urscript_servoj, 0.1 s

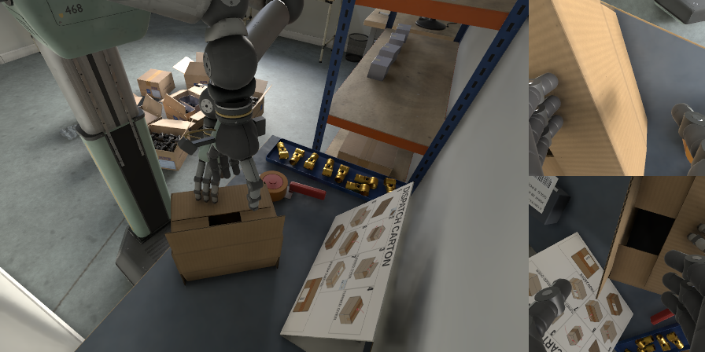R joints 108 5 -117 75 -72 16 -5, 618 -48 372, 11 -8 -99, -95 27 -13, 90, tips 0 -55 145, 23 53 146, 0 53 147, -23 53 147. L joints 75 27 -105 108 -57 -23 103, 445 23 190, 13 -24 -96, -47 84 -28, 110, tips 0 65 145, 23 -63 147, 0 -63 147, -23 -63 147. Torso joints 926. Base. Camera 883 -298 776, -44 54 -72, 75 66 4
servoj([1.8772, 0.0897, -2.0428, 1.3085, -1.2590, 0.2715, -0.0848]) # right
rq_move(74) # right
set_thumb([0.000, -0.055, 0.145]) # right
set_index([0.023, 0.053, 0.146]) # right
set_middle([0.000, 0.053, 0.147]) # right
set_ring([-0.023, 0.053, 0.147]) # right
servoj([1.3165, 0.4780, -1.8279, 1.8912, -0.9941, -0.4095, 1.7948]) # left
rq_move(32) # left
set_thumb([0.000, 0.065, 0.145]) # left
set_index([0.023, -0.063, 0.147]) # left
set_middle([0.000, -0.063, 0.147]) # left
set_ring([-0.023, -0.063, 0.147]) # left
set_torso([0.926])
set_base([0.000, 0.000, 0.0000])

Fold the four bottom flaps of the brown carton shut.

servoj([1.8254, 0.0562, -2.0425, 1.2150, -1.2624, 0.2842, 0.1282]) # right
rq_move(73) # right
servoj([1.3150, 0.4534, -1.8361, 1.8646, -1.0206, -0.3963, 1.8057]) # left
rq_move(41) # left
set_thumb([0.000, 0.064, 0.145]) # left
set_index([0.023, -0.059, 0.148]) # left
set_middle([0.000, -0.059, 0.148]) # left
set_ring([-0.023, -0.057, 0.148]) # left
set_base([0.000, 0.000, 0.0003])
